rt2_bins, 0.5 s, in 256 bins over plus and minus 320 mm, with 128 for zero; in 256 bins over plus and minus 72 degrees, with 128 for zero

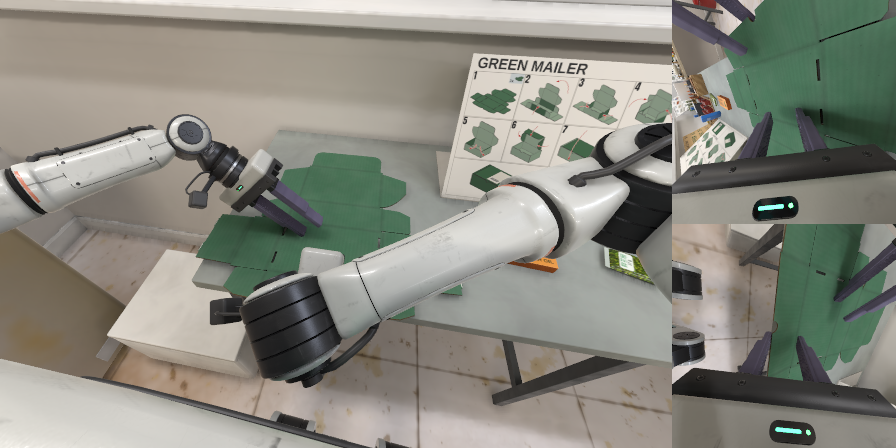R 337 68 38, 49 2 -87, 87 3 49, 47. L 484 147 35, 3 -71 -70, -4 70 -71, 43. Base. Head 12 50. Camera 144 16 463, 63 14 -76, 21 -98 0

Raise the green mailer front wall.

0 143 129 140 128 144 128 164 128 128 128 128 128 128 164 128 128 128 128 128
